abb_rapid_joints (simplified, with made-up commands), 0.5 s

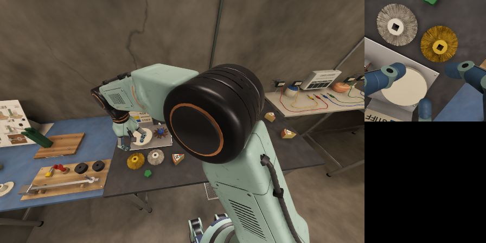R joints -44 27 83 -6 65 -43, 396 374 156, 0 1 -100, 3 100 1, 54, tips 0 -35 146, 30 17 146, -30 17 146. Torso joints 279. Base. Camera 51 198 628, 67 -10 -73, -15 -99 0
MoveAbsJ [-43.5,26.8,82.7,-5.6,64.7,-42.6], v10, fine, tool0;
g_MoveTo 54.0;
Set_thumb [0.0,-35.1,146.2];
Set_index [30.4,17.2,146.2];
Set_middle [-30.4,17.1,146.4];
Set_torso [278.7];
Set_base [0.0,0.0,0.0];

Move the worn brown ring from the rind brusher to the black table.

MoveAbsJ [-32.5,27.2,75.1,-4.2,71.2,-54.6], v300, fine, tool0;
g_MoveTo 53.8;
Set_thumb [0.0,-35.0,146.2];
Set_index [30.3,17.0,146.2];
Set_middle [-30.3,17.6,145.9];
Set_base [-0.1,-0.1,0.0];
